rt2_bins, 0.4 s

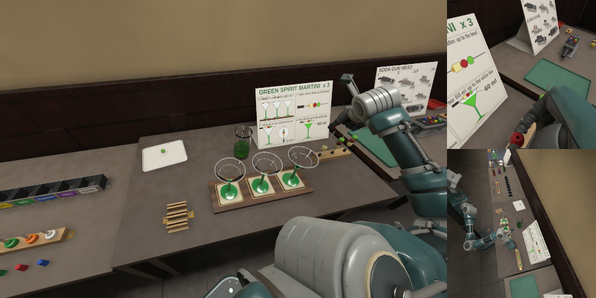R 239 -697 1043, 42 -7 -90, -20 -98 -1, 6, tips 16 31 124, 16 59 125, 7 45 62, -10 42 56, -22 41 51. Base. Head -38 46. Camera 113 -56 1420, 55 -42 -72, -61 -79 0

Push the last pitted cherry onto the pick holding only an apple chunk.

0 113 111 128 128 129 117 255 128 128 128 128 128 128 128 128 128 128 128 128 128 128 128 128 128 128 128 128
